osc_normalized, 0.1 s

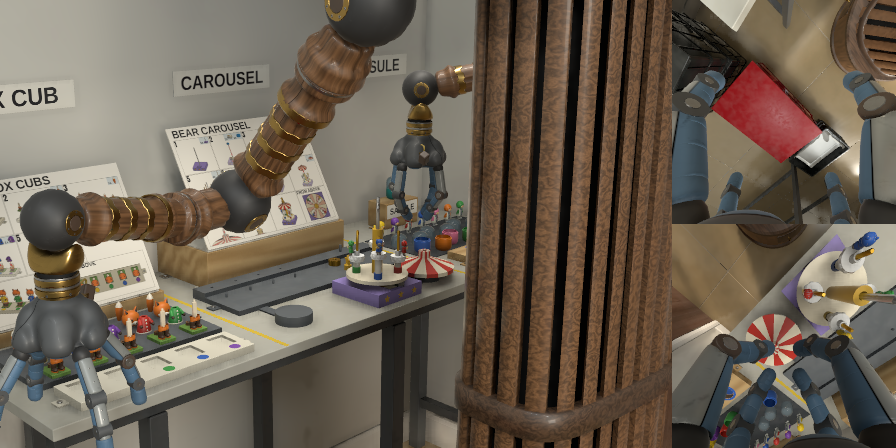R 569 -364 974, 0 1 -100, 100 10 0, 42, tips 0 -31 179, 30 0 179, 0 31 179, -30 0 179. L 249 652 901, 0 0 -100, 0 -100 0, 195, tips 0 110 179, 110 0 179, 0 -110 179, -110 0 179. Base. Camera -886 1140 1487, 73 -63 -25, -65 -76 0

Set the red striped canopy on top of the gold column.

[0.020, -0.074, -0.101, 0.000, 0.000, 0.000, 0.57, 0.000, 0.000, 0.000, 0.000, 0.000, 0.000, 0.000, 0.000, 0.000, 0.000, 0.000, 0.000, 0.000, 0.000, 0.000, 0.000, 0.000, 0.000, -1.00, 0.000, 0.000, 0.000, 0.000, 0.000, 0.000, 0.000, 0.000, 0.000, 0.000, 0.000, 0.000, 0.000, 0.000, 0.000]
